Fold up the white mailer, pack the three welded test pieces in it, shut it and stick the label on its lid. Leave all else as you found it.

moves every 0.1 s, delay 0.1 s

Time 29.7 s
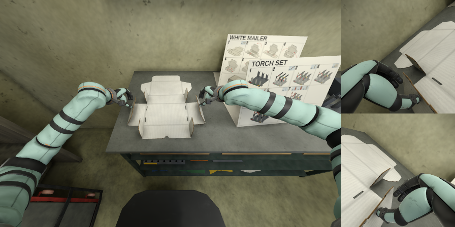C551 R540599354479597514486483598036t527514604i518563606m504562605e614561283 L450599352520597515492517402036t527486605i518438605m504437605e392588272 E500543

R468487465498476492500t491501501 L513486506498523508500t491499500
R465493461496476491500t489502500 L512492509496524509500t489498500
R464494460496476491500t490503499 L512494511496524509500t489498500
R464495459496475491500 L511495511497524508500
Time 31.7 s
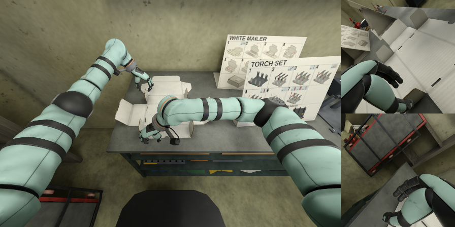C551 R482609304509600503400509497034t513516605i518563606m504562605e574565305 L466596372492599494400492497034t513484605i518438605m504437605e430560306 E500543

R500497499 L500499497
hold
hold
R501499499
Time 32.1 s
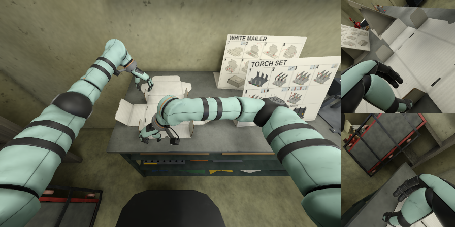C551 R482608304508600503400509497034t513516605i518563606m504562605e574564305 L465596372492599494400491497034t513484605i518438605m504437605e430560306 E500543

L500498498
R500505501 L500504498t500495500i500504500m500505500
R500515504 L500514499
R500519505 L500519499t500495500i500504500m500505500
R500517504 L500517499t500495500i500504500m500505500
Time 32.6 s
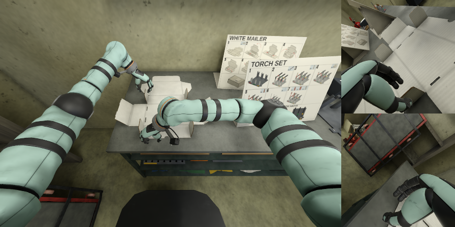C551 R482612305508600503400509497034t513516605i518563606m504562605e574567304 L465599372492599494400492497028t513481605i518440605m504441605e430561306 E500543

R500510503500500500500 L500510498t500495500i500504500m500505500
R500503504 Lt500495500i500504500m500505500
R501501504 L500499497t500496500i500504500m500505500
Lt500495500i500504500m500505500
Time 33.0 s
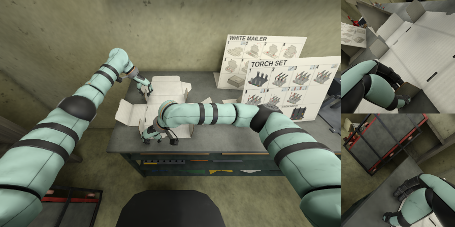C551 R482617307508600503400508497033t513516605i518562606m504562605e574570303 L465605372492599494400492497018t513476605i518444605m504446605e431563306 E500543

L500499499t500495500i500504500m500505500
Ri500501500 Lt500495500i500505500m500505500
Lt500495500i500505500m500505500
Ri499501500 Lt500495500i500505500m500505500
